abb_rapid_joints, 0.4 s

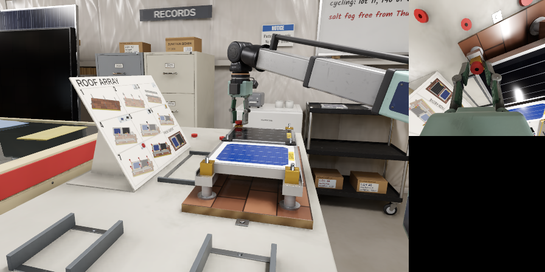R joints -62 103 164 164 0 -103 -105, 410 678 993, 0 0 -100, -22 -97 0, 34. Torso joints 557. Base. Camera -542 378 1157, 89 41 -22, 42 -91 0
MoveAbsJ [-62.1,102.7,163.7,163.7,0.0,-102.8,-105.0], vmax, fine, tool0;
g_MoveTo 33.6;
Set_torso [557.4];
Set_base [0.0,0.0,0.0];

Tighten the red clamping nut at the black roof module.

MoveAbsJ [-62.1,102.7,163.7,163.7,0.0,-102.8,-160.7], vmax, fine, tool0;
